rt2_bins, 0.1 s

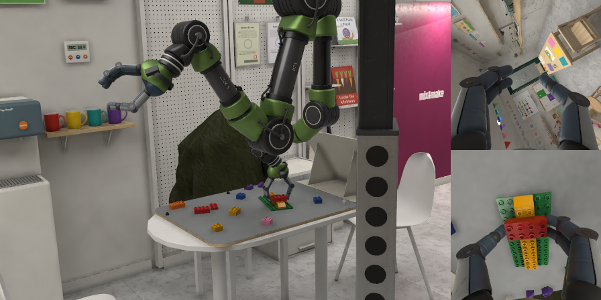R 273 -405 784, 0 1 -100, 89 46 0, 58, tips 0 -37 145, 12 38 146, -12 38 146. L 491 551 1321, 91 28 -29, -39 38 -84, 43, tips 0 30 145, 12 -29 146, -12 -29 146. Base. Camera -111 1639 1422, 28 -94 -20, -96 -28 -4

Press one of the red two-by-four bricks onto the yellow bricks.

0 128 128 128 128 128 128 168 128 128 128 128 128 128 128 128 128 128 128 128 128 128 128 168 128 128 128 128 128 128 128 128 128 128 128 128
